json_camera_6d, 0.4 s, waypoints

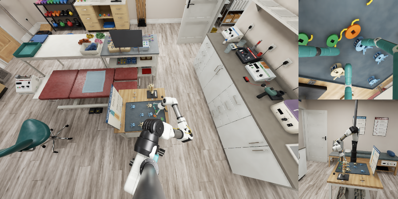R 76 147 1246, -37 46 81, -90 2 -43, 44, tips 0 -25 168, 33 19 200, -19 11 169. Base. Head -69 61. Camera 2031, 0 -47 -88
{"arm": {"position": [0.076, 0.147, 1.246], "rotation": [0.216, 0.887, -0.408, -0.904, 0.023, -0.428], "gripper": 0.044, "thumb": [0.000, -0.025, 0.168], "index": [0.033, 0.019, 0.200], "middle": [-0.019, 0.011, 0.169]}, "base": [0.000, 0.000, 0.000], "head": [-1.208, 1.072]}

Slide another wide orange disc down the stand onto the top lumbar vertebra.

{"arm": {"position": [0.076, 0.147, 1.246], "rotation": [0.216, 0.887, -0.408, -0.904, 0.023, -0.428], "gripper": 0.040, "thumb": [0.000, -0.025, 0.168], "index": [0.033, 0.019, 0.200], "middle": [-0.014, 0.008, 0.176]}, "base": [0.000, 0.000, 0.000], "head": [-1.209, 1.072]}
